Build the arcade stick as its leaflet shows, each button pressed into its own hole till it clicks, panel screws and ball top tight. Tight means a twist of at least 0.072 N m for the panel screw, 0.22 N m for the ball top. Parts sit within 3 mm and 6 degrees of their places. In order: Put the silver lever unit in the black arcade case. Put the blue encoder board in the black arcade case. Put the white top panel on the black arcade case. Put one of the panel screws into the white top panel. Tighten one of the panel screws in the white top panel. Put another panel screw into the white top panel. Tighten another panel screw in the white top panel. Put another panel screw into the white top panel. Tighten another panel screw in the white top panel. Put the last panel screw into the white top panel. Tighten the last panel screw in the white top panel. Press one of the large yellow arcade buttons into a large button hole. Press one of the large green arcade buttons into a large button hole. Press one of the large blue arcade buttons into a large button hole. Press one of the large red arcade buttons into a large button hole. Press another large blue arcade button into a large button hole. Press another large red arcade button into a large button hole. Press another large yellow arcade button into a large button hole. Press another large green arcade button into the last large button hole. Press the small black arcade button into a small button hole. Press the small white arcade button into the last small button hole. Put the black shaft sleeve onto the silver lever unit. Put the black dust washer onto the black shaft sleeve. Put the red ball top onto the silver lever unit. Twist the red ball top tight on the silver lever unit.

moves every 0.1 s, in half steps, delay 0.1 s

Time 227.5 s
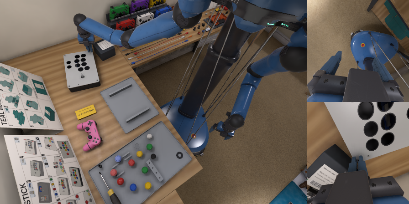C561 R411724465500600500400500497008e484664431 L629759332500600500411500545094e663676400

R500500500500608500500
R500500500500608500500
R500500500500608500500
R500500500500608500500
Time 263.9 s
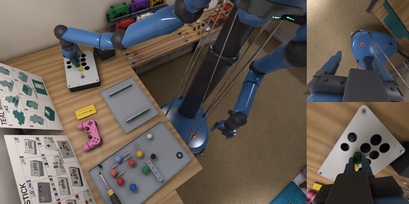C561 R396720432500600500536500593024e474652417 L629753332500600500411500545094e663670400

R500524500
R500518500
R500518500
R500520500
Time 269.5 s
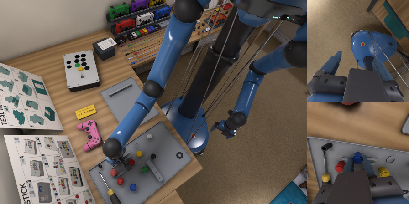C561 R475730287500600500555500584030e516668356 L629753332500600500411500545094e663670400

R500500500500500500485
hold
hold
hold
R500498500
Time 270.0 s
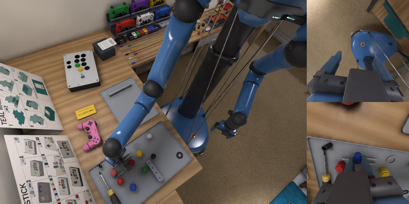C561 R475730287500600500555500584024e516668356 L629753332500600500411500545094e663670400

R500490500
R500476500
R500456500
R501438502
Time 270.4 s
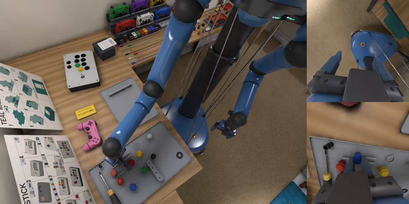C561 R475728286500600500555501584024e516668356 L629753332500600500411500545094e663670400

R500422500
R500418500
R500436500
R500460500
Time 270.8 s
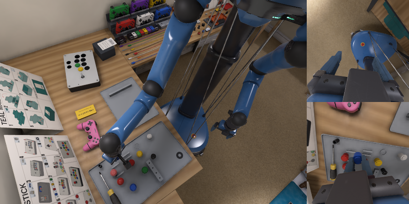C561 R475712287499600499555501584024e516667355 L629753332500600500411500545094e663670400

R500482500
hold
hold
R500482500
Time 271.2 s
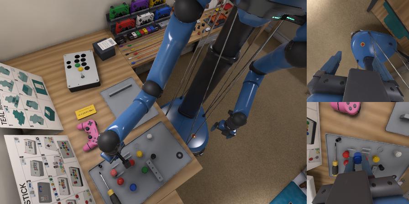C561 R475706287500600500555500584024e515666354 L629753332500600500411500545094e663670400

R496462495
R481440474
R461430463
R433448492
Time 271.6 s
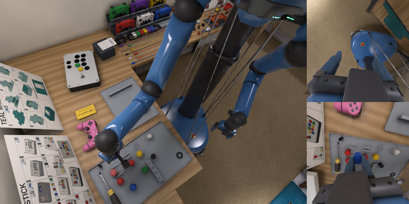C561 R474699284500600500555501584024e513663350 L629753332500600500411500545094e663670400

R409476532
R401492560
R404498573
R410500579
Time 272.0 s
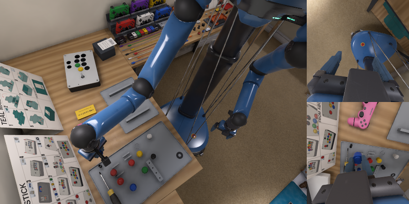C561 R456692289500600500554500584024e502656349 L629753331500600500411500545094e663670400

R414498581
R418498585
R422500590
R428500595501502502500
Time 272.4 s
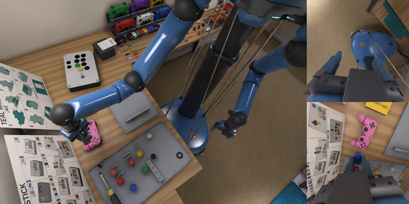C561 R436691307500600499554500584024e493656358 L629753332500600500411500545094e663670400

R432500597
R436500601
R440498603
R444498605
